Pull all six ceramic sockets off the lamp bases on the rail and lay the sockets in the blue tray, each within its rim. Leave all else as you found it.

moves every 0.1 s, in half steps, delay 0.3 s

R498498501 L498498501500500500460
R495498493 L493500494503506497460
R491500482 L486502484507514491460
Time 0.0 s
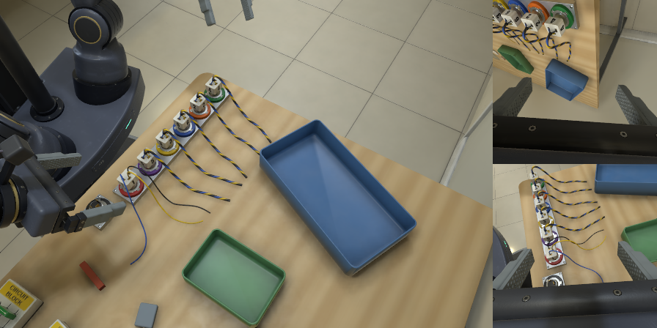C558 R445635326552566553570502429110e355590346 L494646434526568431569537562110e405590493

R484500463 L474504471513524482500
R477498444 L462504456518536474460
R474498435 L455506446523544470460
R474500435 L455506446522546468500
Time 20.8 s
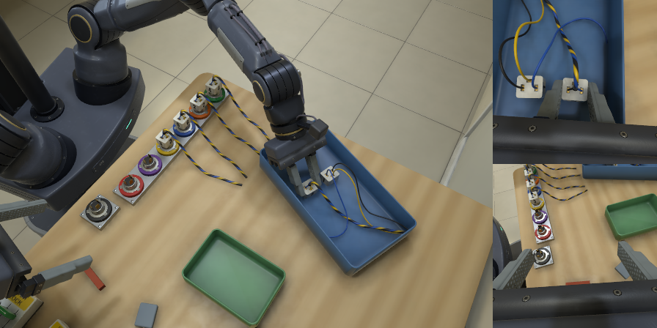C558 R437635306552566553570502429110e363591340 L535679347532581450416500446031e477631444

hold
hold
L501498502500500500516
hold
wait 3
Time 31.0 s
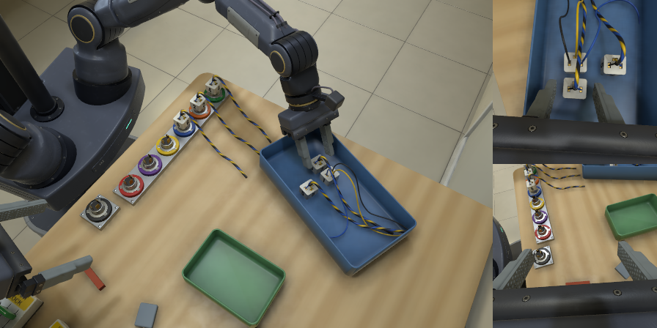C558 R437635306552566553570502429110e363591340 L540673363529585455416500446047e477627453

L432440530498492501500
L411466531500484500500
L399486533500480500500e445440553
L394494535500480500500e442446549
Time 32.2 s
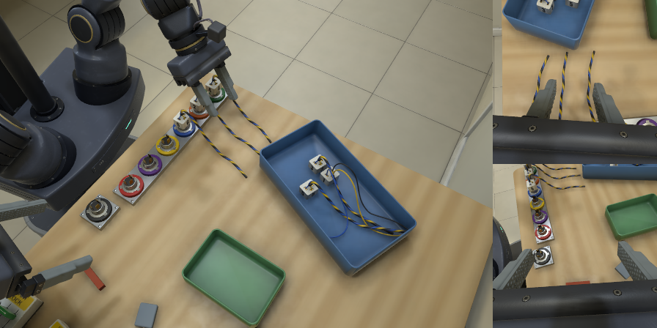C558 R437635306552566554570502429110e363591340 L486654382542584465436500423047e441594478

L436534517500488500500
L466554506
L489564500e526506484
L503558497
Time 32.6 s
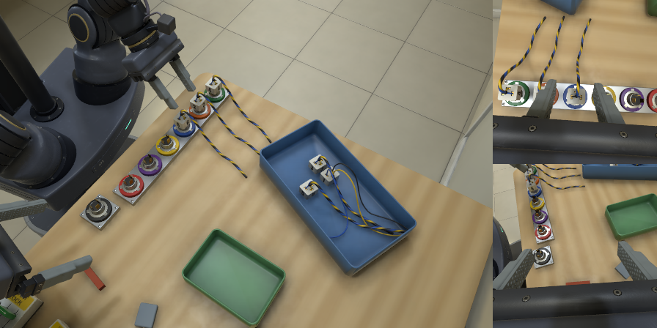C558 R436635306552566553570502429110e364591340 L466659388547583471446500416047e432591481

L507546497
L505536496
L504524499
hold
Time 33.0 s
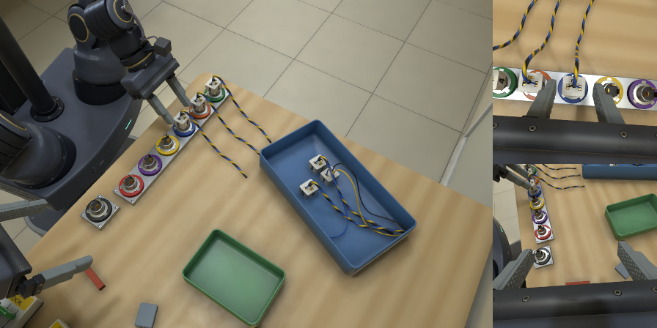C558 R437635306552566553570502429110e363591340 L467671387546584471446500416047e437592477

hold
hold
L498498501500500500460
L498498501500500500460
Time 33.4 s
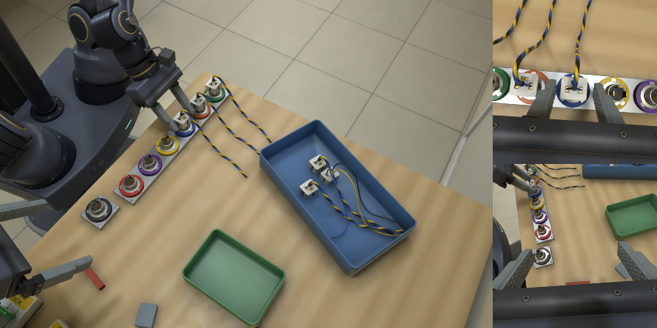C558 R436635306552566553570502429110e363591340 L467674387546584471446500416047e439593475

L499500503500500500460
L499500503500500500460
L497498499498500501468
hold
L497494499
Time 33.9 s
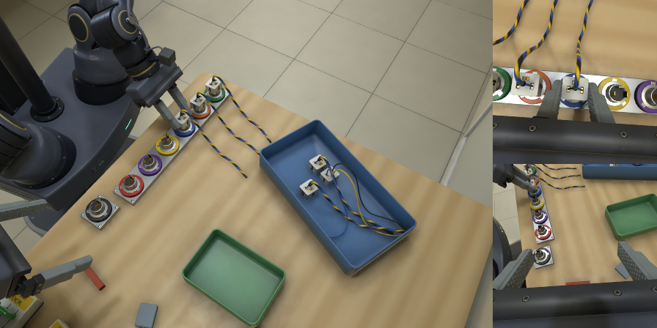C558 R437635306552566553570502429110e363591340 L468674387546584471446501416032e439593476

L497486499
L497476499
L497468499
L499454498497502497500
L501444497
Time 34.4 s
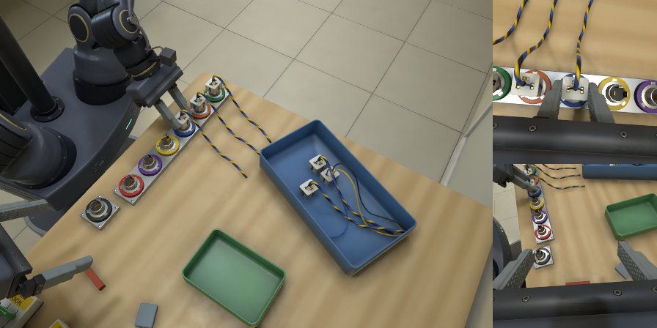C558 R437635305552566553570502429110e363592340 L468673387544585472446500416032e439593476

L506430498494504496500
L513426501499506496500
L520412501499508498500
L519404499500510500500
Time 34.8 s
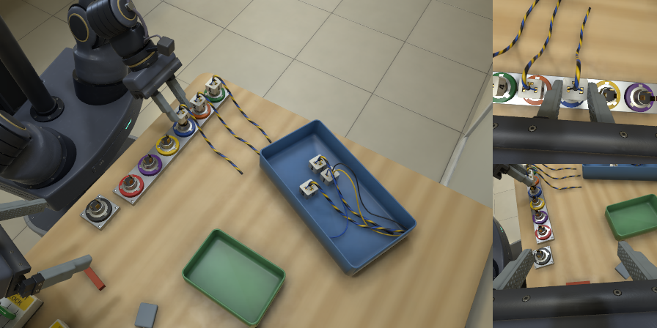C558 R436635306552566553570502429110e363591340 L468663386546584469445499417031e435592479

L525400497499510498500
L535402496497512499500
L550416492497514499500
L570430489497516497500
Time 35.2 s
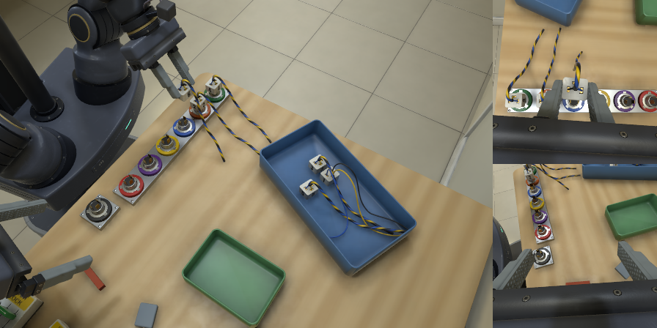C558 R437635306552566553570502429110e363591340 L474639385544583465438500422031e432591482

L586454485497516497500e552516480
L596474483497518497500e562524477
L602490481496518495500e565528474
L602498481496516495500
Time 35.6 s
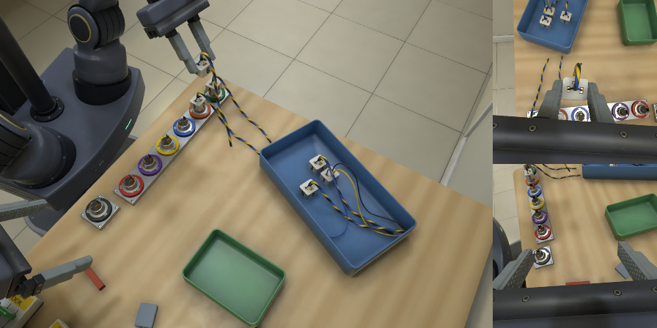C558 R437635306552566553570502429110e363591340 L490626382540582458429499430031e439593479

L600504478496516495500
L598510472496518495500
L592518461496516495500
L583528452
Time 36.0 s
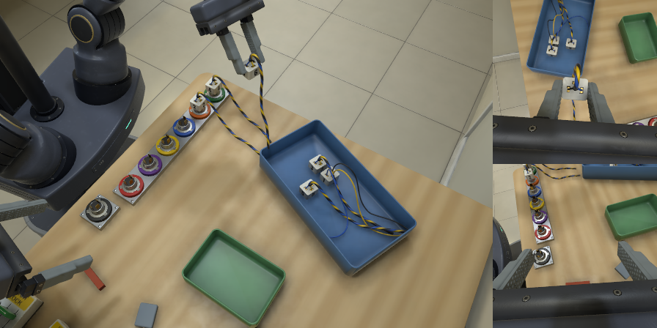C558 R437635306552566553570502429110e363591340 L510626378536580452421499439031e453600472

L570540442
L557550434497500499500
L542562435499500498500
L524572444502500499500
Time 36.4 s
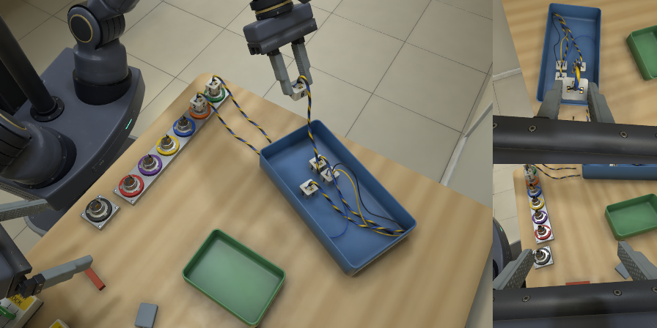C558 R437635306552567553570502429110e363591340 L529633367534579448417500445031e466611458

L506580459505500502500e520538469
L488586479508500505500
L481578494508500505500
L481556501506500504500
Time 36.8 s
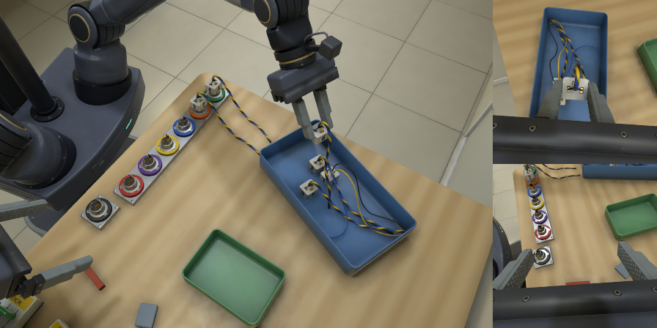C558 R437635305552566553570502429110e363591340 L535651354532581450416500445031e471620446

L486532503504500505500
L493512503
hold
hold
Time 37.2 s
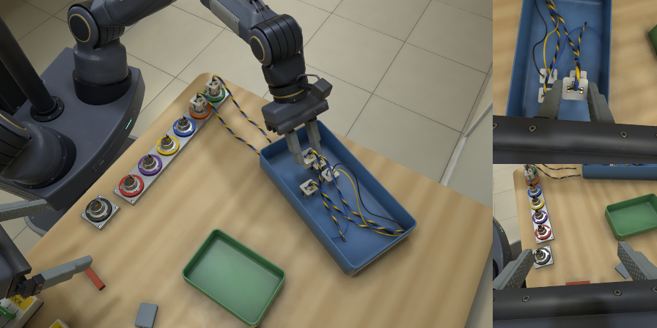C558 R436635306552566553570502429110e363591340 L532662354530584454416500445031e473622447

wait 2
L494512502
L490530502
L488548502
L486554503502502499500
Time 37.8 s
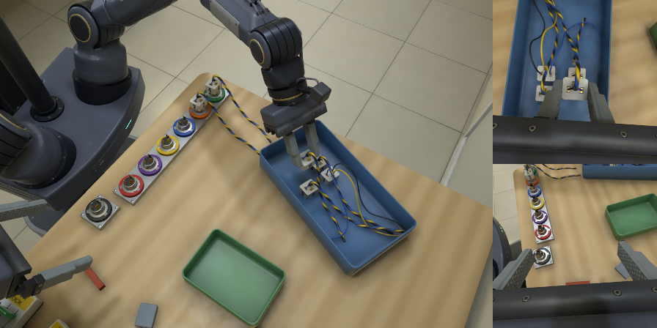C558 R437635305552566553570502429110e363591340 L532663354529584454416499445031e473622447

L491550503
L496538501500500500500
L498526501
L499518503
